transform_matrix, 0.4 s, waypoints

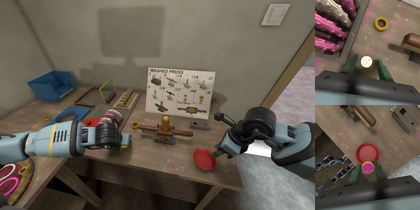R 478 -173 921, 13 22 -97, 86 -51 0, 35. L 505 248 836, 47 4 -88, 9 -100 1, 54. Base. Camera 177 15 1369, 77 14 -63, 18 -98 0
right matrix: 0.490 0.862 0.130 0.478 0.832 -0.507 0.225 -0.173 0.260 -0.002 -0.966 0.921; gripper: 0.035
left matrix: 0.878 0.091 0.471 0.505 0.083 -0.996 0.037 0.248 0.472 0.007 -0.881 0.836; gripper: 0.054
base: 0.000 0.000 0.000

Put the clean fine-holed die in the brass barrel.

right gripper: 0.022
left matrix: 0.878 0.096 0.469 0.504 0.089 -0.995 0.038 0.248 0.471 0.008 -0.882 0.821
